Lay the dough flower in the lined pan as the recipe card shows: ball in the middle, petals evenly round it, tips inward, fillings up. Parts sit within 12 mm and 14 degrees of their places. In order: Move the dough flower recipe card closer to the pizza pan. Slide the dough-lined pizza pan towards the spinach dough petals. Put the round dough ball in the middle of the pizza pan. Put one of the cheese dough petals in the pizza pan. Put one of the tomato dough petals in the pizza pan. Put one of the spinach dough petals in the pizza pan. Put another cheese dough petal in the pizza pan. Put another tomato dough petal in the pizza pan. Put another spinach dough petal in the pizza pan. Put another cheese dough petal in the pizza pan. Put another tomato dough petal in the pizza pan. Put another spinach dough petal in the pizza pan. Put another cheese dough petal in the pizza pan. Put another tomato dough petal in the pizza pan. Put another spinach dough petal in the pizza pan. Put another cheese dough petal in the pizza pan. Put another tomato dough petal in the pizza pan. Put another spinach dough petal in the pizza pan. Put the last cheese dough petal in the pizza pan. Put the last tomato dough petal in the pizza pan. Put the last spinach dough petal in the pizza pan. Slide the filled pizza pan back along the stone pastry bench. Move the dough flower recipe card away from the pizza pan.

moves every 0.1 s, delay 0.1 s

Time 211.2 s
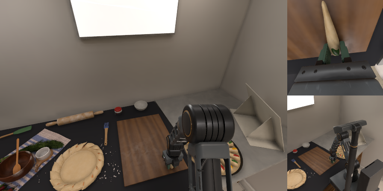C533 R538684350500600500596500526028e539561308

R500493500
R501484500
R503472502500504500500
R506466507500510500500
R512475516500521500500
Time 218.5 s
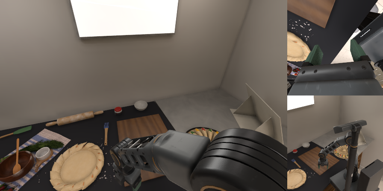C533 R482649313500600500581500442080e531546269

R491498494
R496499499500499501500
hold
hold
R500500500
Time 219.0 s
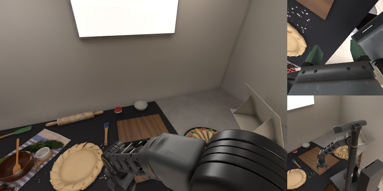C533 R478649310500600500586500448080e530546268

hold
B500500498
B498500492
B495500483
B492500474
R501500500 B490500466
B488500458
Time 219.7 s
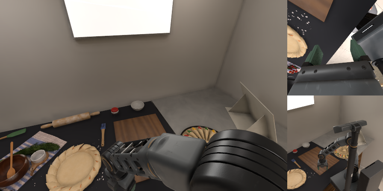C533 R478649310500600500585500448080e530546268

B486501451
B484501444
B482501438
B480501432
B479502426
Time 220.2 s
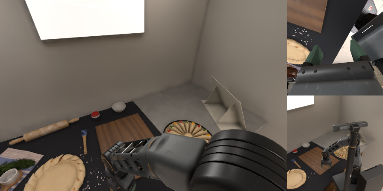C533 R478649310500600500585500448080e530546268

B478502423
R500500501 B477502420
B476502418
B475502416
B475502416
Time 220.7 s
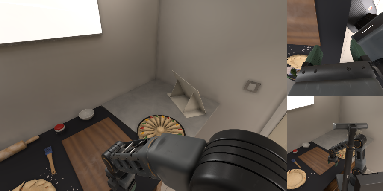C533 R478649310500600500585500448080e530546268

B475502415
B476502416
B476502418
B477502422
B478502425
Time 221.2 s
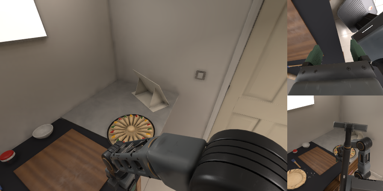C533 R478649310500600500585500448080e530546268

B480502429
B481502435
B483502441
B485501448
B487501454
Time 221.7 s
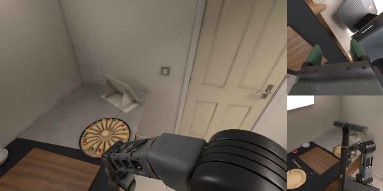C533 R478649310500600500585500448080e530546268

B489501462
B491501469
B494501478
B497501487
R499500499
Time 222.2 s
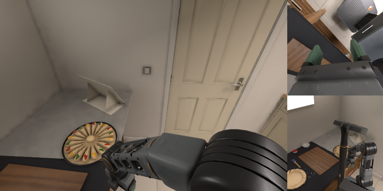C533 R478649310500600500585500448080e530546268

B504501498
B511501497
B519501494
R500500502 B526501490
B533500487
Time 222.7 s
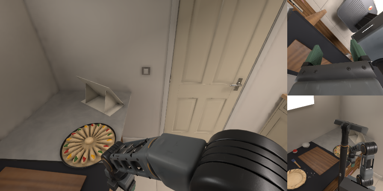C533 R478649310500600500585500448080e530546268

B539500485
B545499485
B551499484
B556499483
B561499484
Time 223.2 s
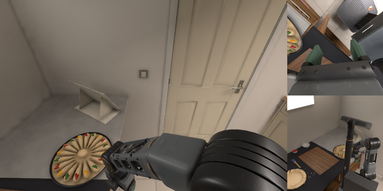C533 R478648310500600500585500448080e530546269

B564498483
B568498483
B571498484
B574498485
B574498484
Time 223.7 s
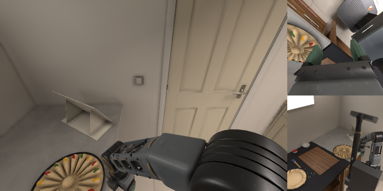C533 R478648310500600500585500448080e530546268

B575498486
B575498487
B574498487
B572498488
B570498489
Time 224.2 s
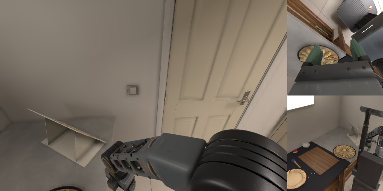C533 R478649310500600500585500448080e530546268

B568498490
B564499491
B560499492
B555499491
B549499491
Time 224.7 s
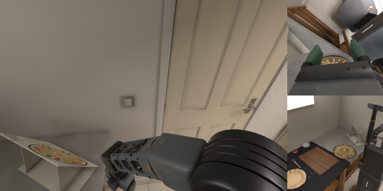C533 R478648310500600500585500448080e530546268

B544499493
B538499495
B531499496
B524499498
B517499498
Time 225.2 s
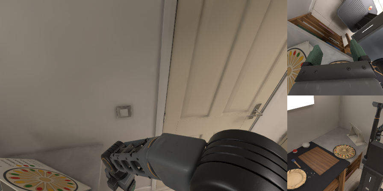C533 R478649309500600500585500448080e530546268

B510499499
hold
hold
hold
hold
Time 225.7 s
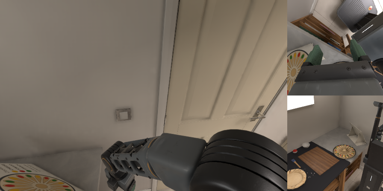C533 R478648310500600500585500448080e530546268

B500500500
B500500503
B501500508
B501500515
B501500522
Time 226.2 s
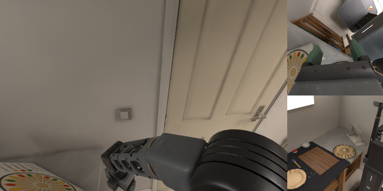C533 R478648310500600500585500448080e530546268

B502500529
B503500535
B503500541
B503500547
R499500499 B504500552
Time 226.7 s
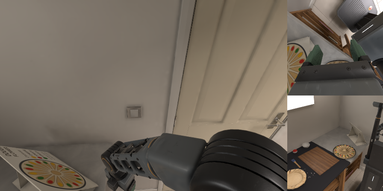C533 R478649310500600500585500448080e530546268

B505500558
R500500500 B505500563
B505500568
B506500572
B506500576
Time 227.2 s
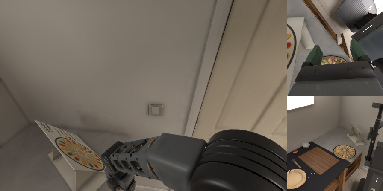C533 R478649310500600500585500448080e530546268

B506500580
B506500583
B507500585
R499500500 B507500587
B507500589
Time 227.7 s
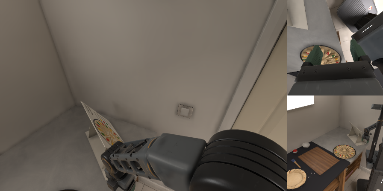C533 R478649309500600500585500448080e530546268

B507500591
B507500591
B507500590
B507500590
B507500589
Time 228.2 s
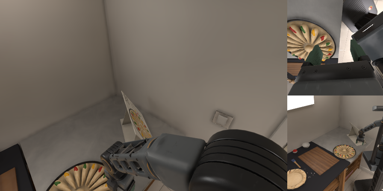C533 R477649309500600500585500448080e530546268

B507500587
B507500585
B507500582
B506500579
R501500500 B506500575
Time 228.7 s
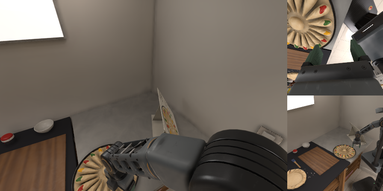C533 R477649309500600500585500448080e530546268

B506500571
B505500565
B505500560
B505500555
B504500550
